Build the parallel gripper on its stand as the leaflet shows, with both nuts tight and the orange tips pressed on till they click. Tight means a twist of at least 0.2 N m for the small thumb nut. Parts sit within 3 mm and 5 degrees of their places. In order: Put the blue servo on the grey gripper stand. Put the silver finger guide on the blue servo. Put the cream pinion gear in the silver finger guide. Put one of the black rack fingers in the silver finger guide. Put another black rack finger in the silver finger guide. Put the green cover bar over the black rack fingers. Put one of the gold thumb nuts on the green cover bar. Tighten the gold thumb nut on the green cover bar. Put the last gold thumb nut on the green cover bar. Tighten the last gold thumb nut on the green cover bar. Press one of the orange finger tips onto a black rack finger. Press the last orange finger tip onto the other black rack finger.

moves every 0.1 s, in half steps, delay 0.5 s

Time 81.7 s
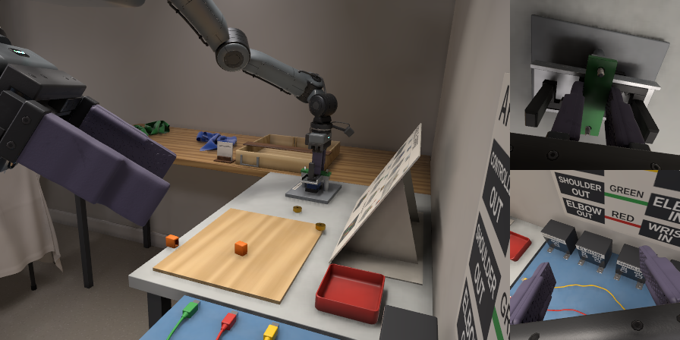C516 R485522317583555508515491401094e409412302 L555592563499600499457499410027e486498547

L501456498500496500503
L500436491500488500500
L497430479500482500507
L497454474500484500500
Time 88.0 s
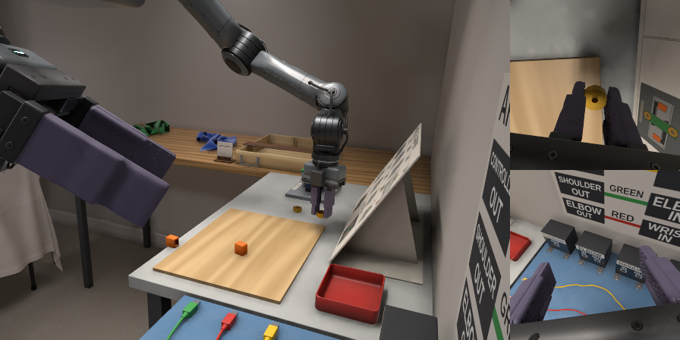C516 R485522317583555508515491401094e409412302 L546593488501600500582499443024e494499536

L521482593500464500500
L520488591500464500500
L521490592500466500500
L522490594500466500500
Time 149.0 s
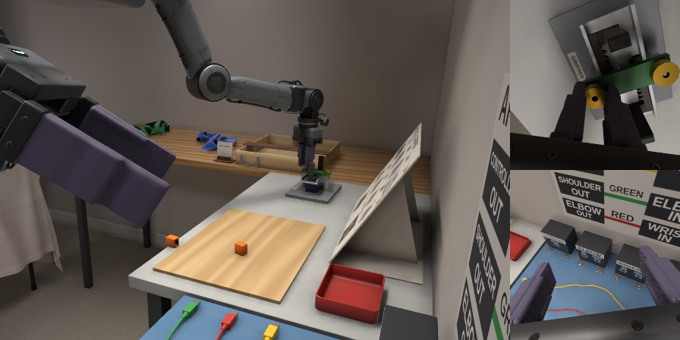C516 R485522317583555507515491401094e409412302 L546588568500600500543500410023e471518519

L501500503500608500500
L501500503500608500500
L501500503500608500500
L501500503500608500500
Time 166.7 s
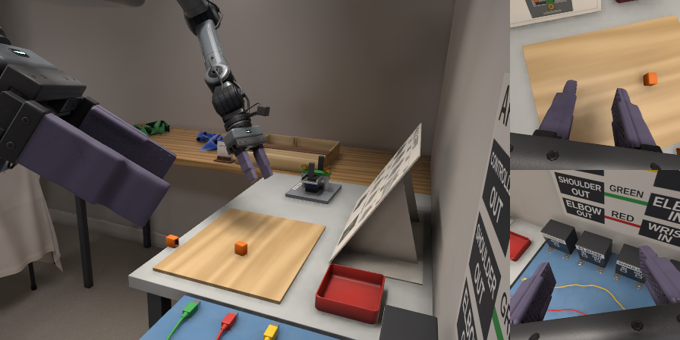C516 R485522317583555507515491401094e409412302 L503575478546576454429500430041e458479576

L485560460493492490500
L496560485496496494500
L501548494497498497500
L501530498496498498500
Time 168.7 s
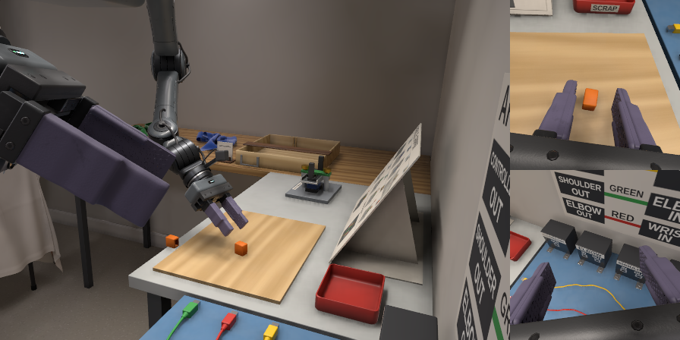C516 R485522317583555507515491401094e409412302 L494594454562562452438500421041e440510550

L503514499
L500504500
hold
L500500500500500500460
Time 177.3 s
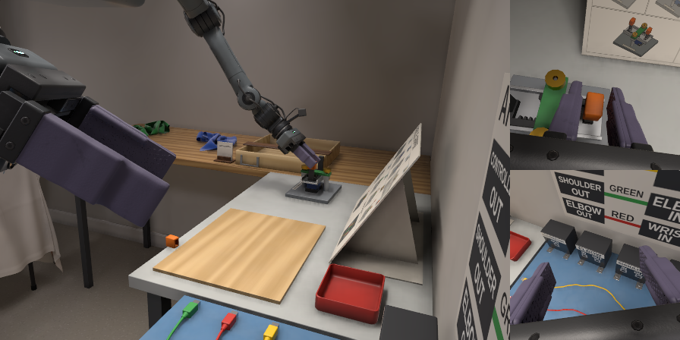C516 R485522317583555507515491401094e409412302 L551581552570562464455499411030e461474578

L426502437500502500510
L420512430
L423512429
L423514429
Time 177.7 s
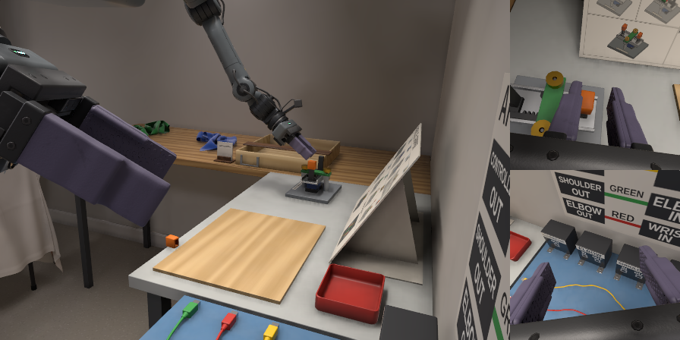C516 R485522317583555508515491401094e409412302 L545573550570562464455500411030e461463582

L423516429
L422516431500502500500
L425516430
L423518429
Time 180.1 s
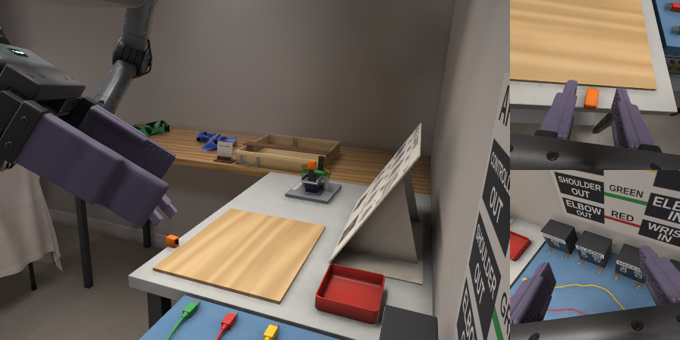C516 R485522317583555507515491401094e409412302 L452595464568563462452500412040e413505549

L509520504492502488500
L510526502491502482500
L510530498491502482500
L510530498492502488500
L510528498
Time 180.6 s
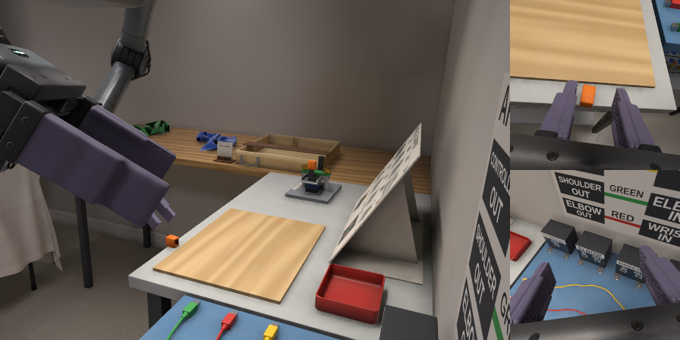C516 R485522317583555507515491401094e409412302 L452596465569561461451500413040e413506548

L506522496
L503516497
L503508499
hold
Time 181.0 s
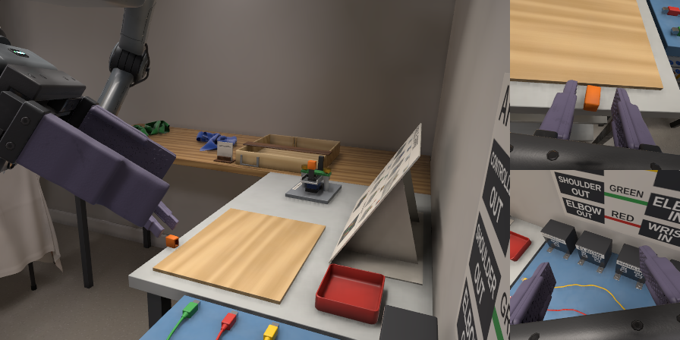C516 R485522317583555507515491401094e409412302 L455602465575550457450500413040e413510541

L500500500
L500500500500500500460
hold
hold
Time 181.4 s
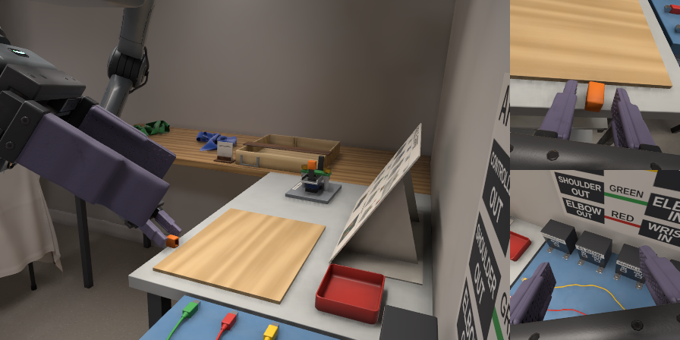C516 R485522317583555507515491401094e409412302 L455606464575550456450500414040e413512538

hold
hold
hold
hold
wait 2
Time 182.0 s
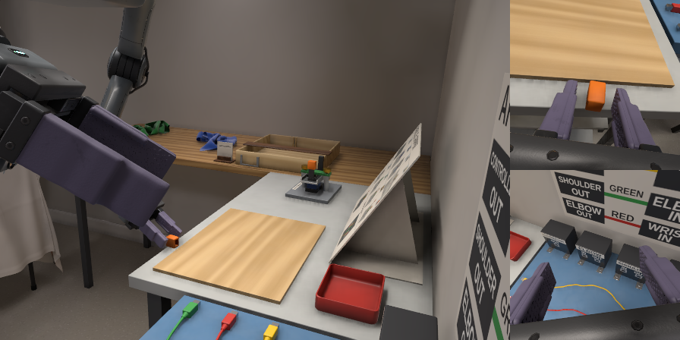C516 R485522317583555507515491401094e409412302 L456606464575550456450500414020e413512538

hold
L500484500
L500464500499500502500
L502448505495496506500
L510438511489490510500
L530444531482484516500
L551458552476482518500e534466564
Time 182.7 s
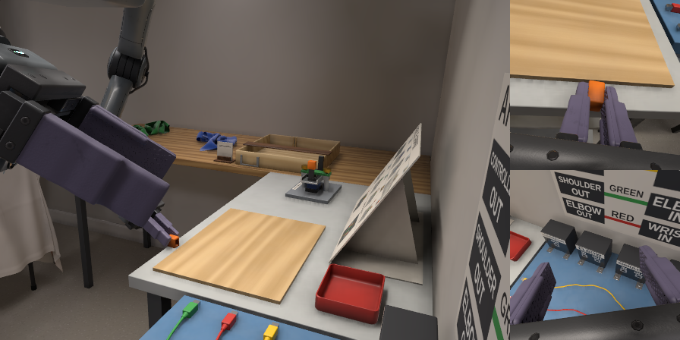C516 R485522317583555507515491401094e409412302 L456604464575550456450500414017e413511539

L556472559476480518500e540466561
L553478556476480519500
L547482551476480519500
L547484551477478520500
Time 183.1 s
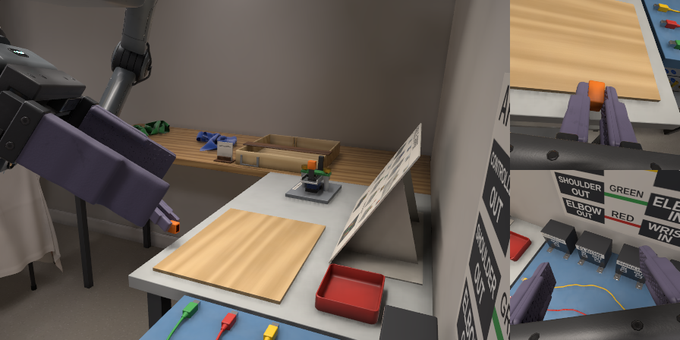C516 R485522317583555508515491401094e409412302 L459593467574553458457489411017e415505550

L546486548477478520500
L543488544478478519500
L542490544478478519500
L539490545478478519500
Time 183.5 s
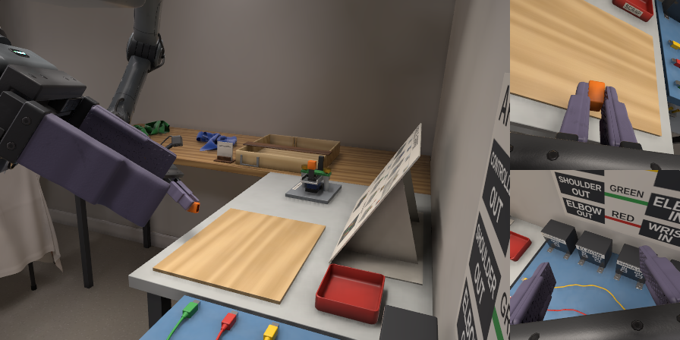C516 R485522317583555508515491401094e409412302 L469588478572555458471469409017e423497562

L540488543478478519500
L540490543477476520500
L539490540478476519500
L536492541478476519500
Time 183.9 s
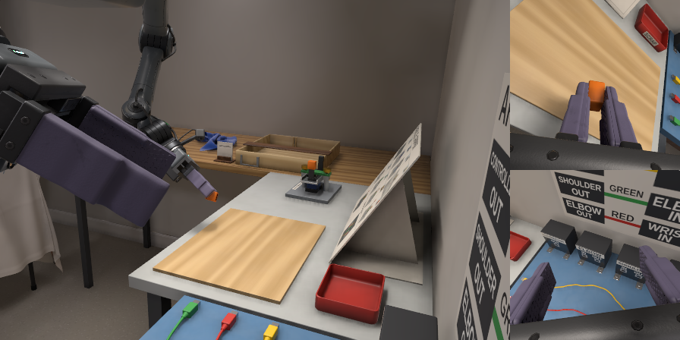C516 R485522317583555508515491401094e409412302 L479585489570559461493451413017e430490570

L537492539478476519500
L537492539478476519500
L537492539478476519500
L537492539481476518500
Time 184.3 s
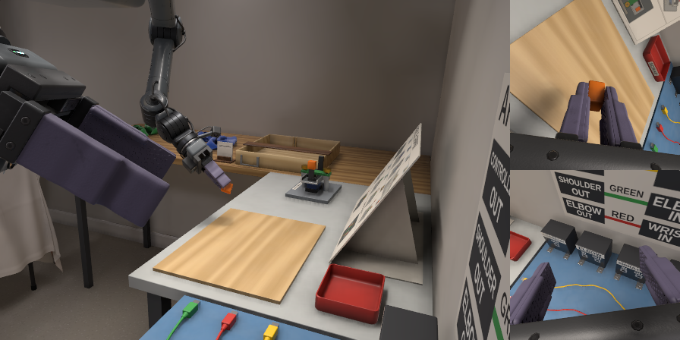C516 R485522317583555508515491401094e409412302 L488582498568563462516437424017e436483575

L535492538481474518500
L535492538481474518500
L535492538481474518500
L535492538481474518500
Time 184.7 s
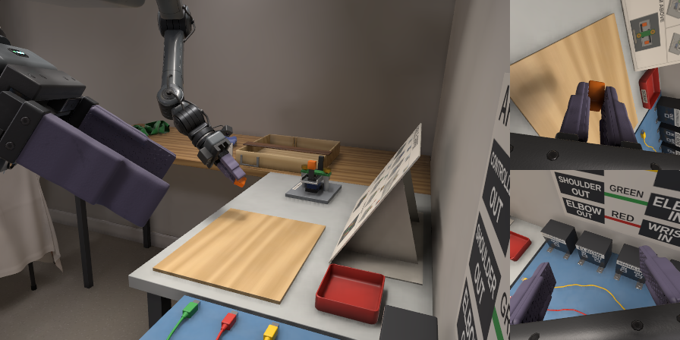C516 R485522317583555508515491401094e409412302 L497580508566566464540429442017e442475579

L535494538479474517500
L535494538479472517500
L535492538481472518500
L535492538483474518500
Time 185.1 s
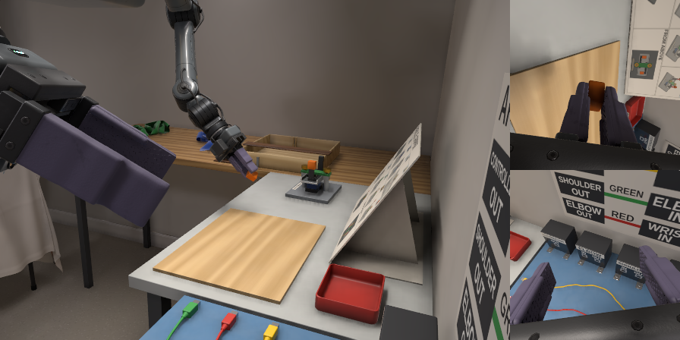C516 R485522317583555508515491401094e409412302 L505579517563570467559429463017e448468582

L537492539481472518500
L537492539482472516500
L535494538482472516500
L536494541482472516500
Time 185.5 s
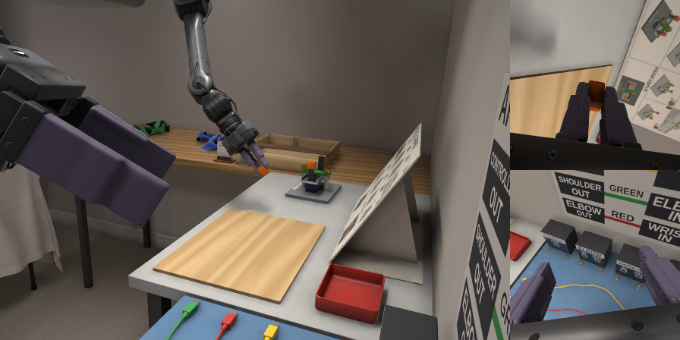C516 R485522317583555508515491401094e409412302 L511577524561573468572433485017e454462583

L537492539483472517500
L538492542483470517500
L540492543483470517500
L540492543484470515500
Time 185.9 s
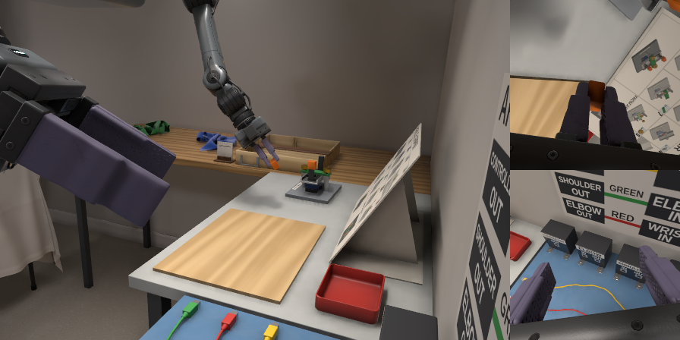C516 R485522317583555508515491401094e409412302 L520576534558576470581443513017e459456584

L540492543484470515500
L541492545484470515500
L543492549484470515500
L546492548484470515500
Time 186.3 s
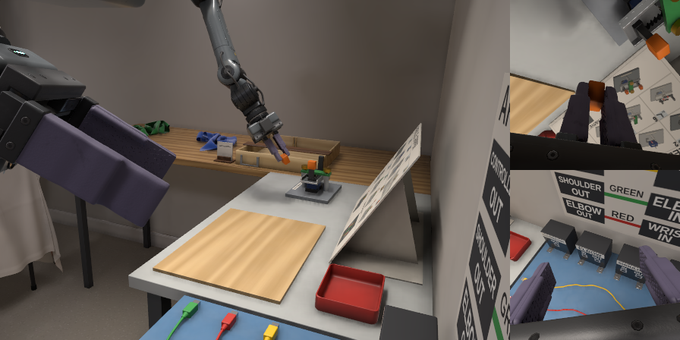C516 R485522317583555508515491401094e409412302 L528574542555579473582455535017e462452584

L545494550484470515500
L549492551485468513500
L553494558485468513500
L555496561487470514500
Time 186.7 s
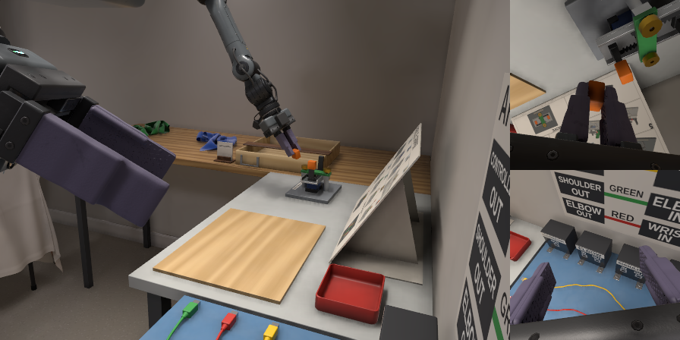C516 R485522317583555508515491401094e409412302 L537572552552582475576470558017e464451583

L554502558488472512500
L549510551490476511500
L531522532494484508500
L514530513496490505500
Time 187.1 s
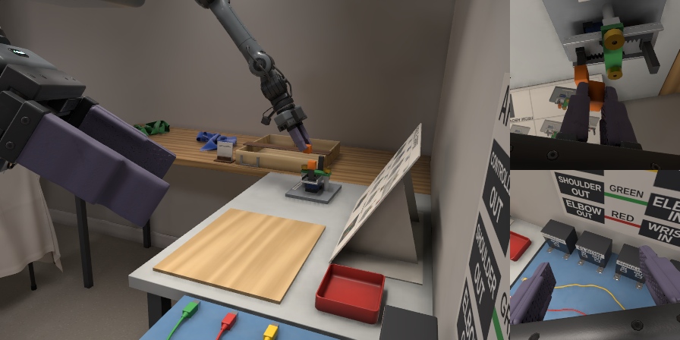C516 R485522317583555507515491401094e409412302 L547571563549584477562486577017e463456583

L501522503
L500508500
hold
hold
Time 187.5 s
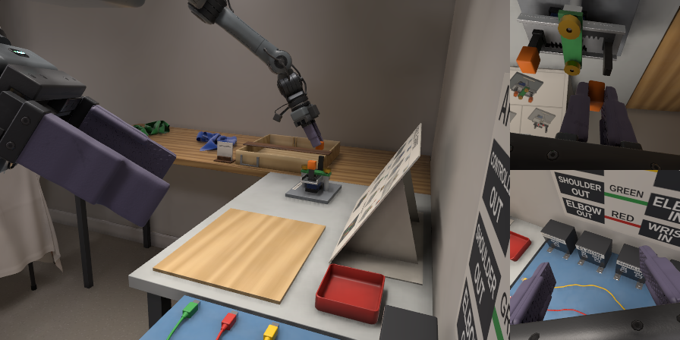C516 R485522317583555507515491401094e409412302 L559572575546586478546498589017e466469578

hold
hold
L497504501
L496506500
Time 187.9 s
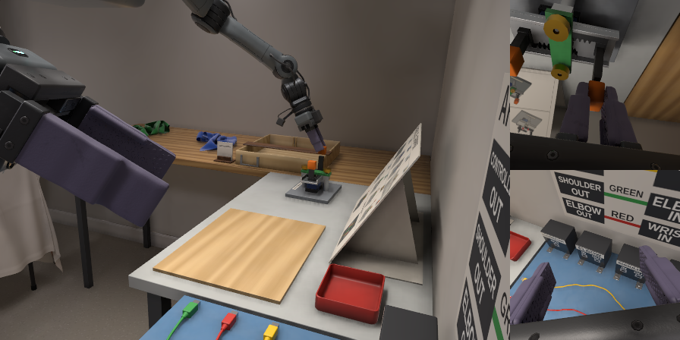C516 R485522317583555507515491401094e409412302 L559576576545587479543500590017e467472576

L496508500
L498506499
L500506500
L502506501
L500506500
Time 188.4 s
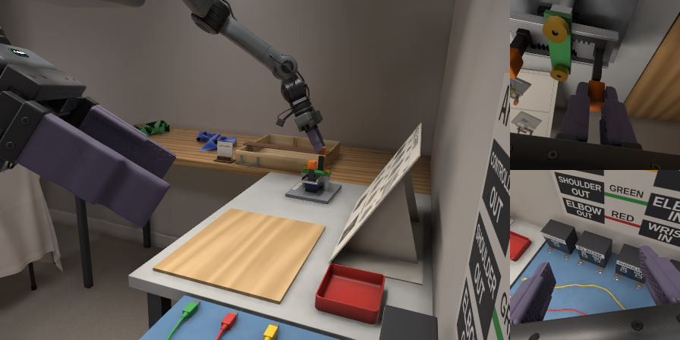C516 R485522317583555507515491401094e409412302 L559577576545587479544500590017e467473576

L500508500
hold
hold
hold
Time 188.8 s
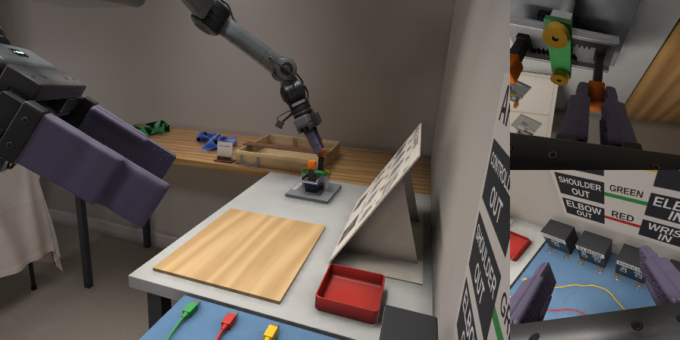C516 R485522317583555507515491401094e409412302 L559578576545587479543500590017e467474576

L499506497
L499512497
L499514497
L499514497
L498512499
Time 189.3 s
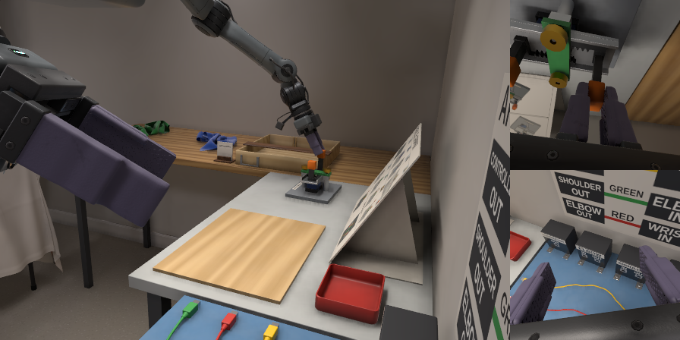C516 R485522317583555507515491401094e409412302 L559579576545587479544500590017e468475575

L498514499
L498516499
L498516499
L498514499
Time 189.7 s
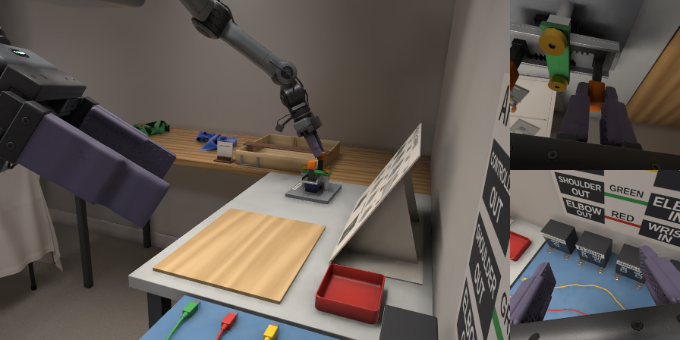C516 R485522317583555507515491401094e409412302 L559581576545587479543500590017e468476574

L498516499
hold
hold
hold
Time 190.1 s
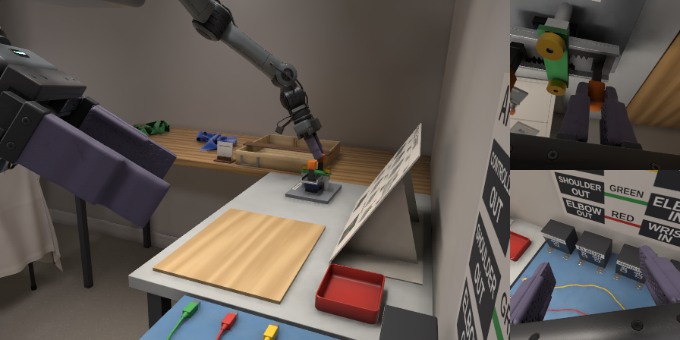C516 R485522317583555508515491401094e409412302 L559583576545586478544500590017e468478573

L495508497
L495500497
L496496498499500502500
L500494500
L502494501
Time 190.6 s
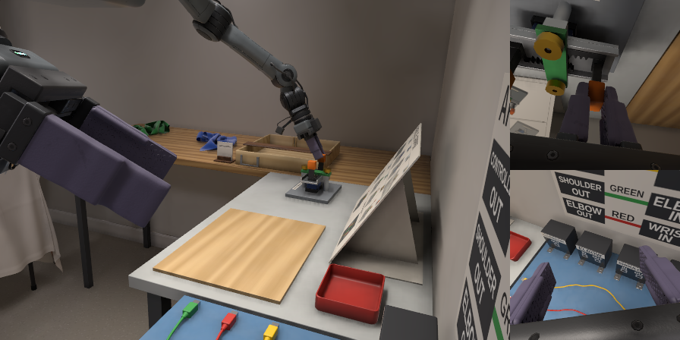C516 R485522317583555508515491401094e409412302 L559583576546586478544500590017e469478573

L502494501
L502494501
hold
L502496501
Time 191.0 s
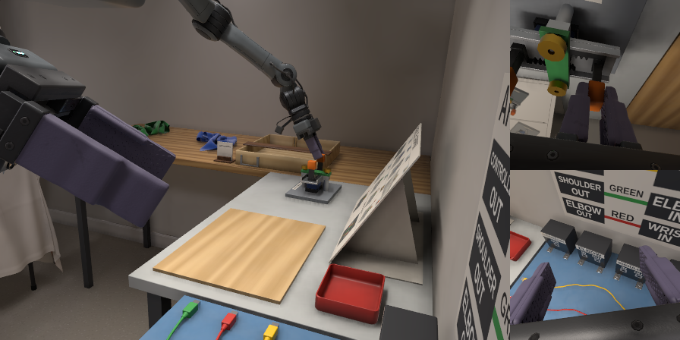C516 R485522317583555507515491401094e409412302 L558582576545587478544500590017e468477574

hold
hold
L502498501
L502500501
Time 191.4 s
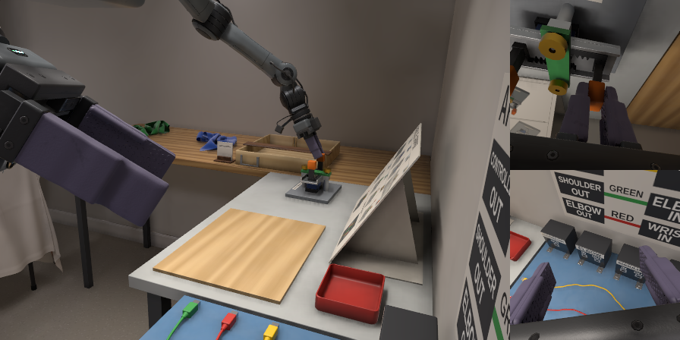C516 R485522317583555507515491401094e409412302 L558582576545587478544500590017e468477574

L502502501
L500504500500500500515
L498504499500500500513
hold
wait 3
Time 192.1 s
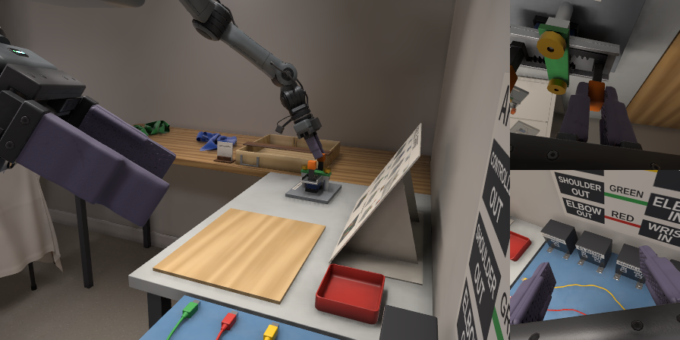C516 R485522317583555507515491401094e409412302 L559582576545587478544500590017e469477574

L499498502
L497480503
L490460507500500500511
L481438513
L473424516500500500540
L470422517500500500540e496374533
